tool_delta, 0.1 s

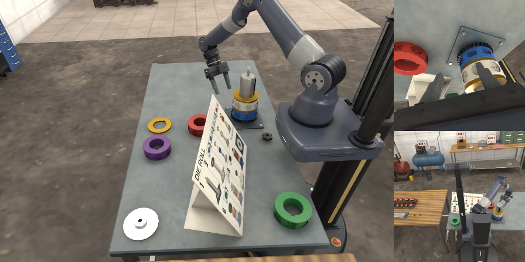R 102 675 1088, 31 85 -42, 80 0 60, 66. Base. Camera 815, -2 65 76, 100 4 0

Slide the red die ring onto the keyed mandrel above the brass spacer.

R499451519491518482465 B500500500
